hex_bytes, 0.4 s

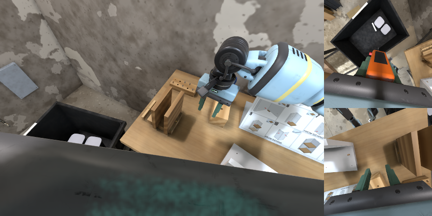R 162 421 306, -5 100 -8, -82 1 57, 42. L -462 243 223, -1 100 0, 94 1 35, 42. Base. Head 9 53. Camera 626, 0 80 60, 100 0 0

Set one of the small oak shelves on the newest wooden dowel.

774C516778257057239E0800800800800800800B5F800800800800800
